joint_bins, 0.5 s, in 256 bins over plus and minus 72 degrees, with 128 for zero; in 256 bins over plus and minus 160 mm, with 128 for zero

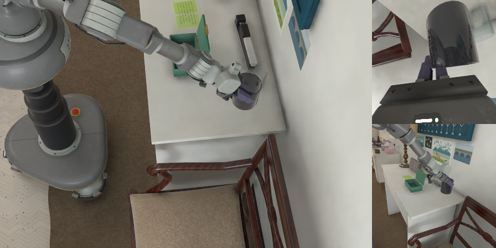R joints 40 76 31 70 29 -15 -61, 761 -276 128, 74 -20 -64, 26 96 0, 14. Torso joints 265. Camera 446 -1078 1487, 6 47 -88, 99 -11 1

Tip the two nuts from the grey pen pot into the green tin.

135 108 124 161 145 131 132 0 128
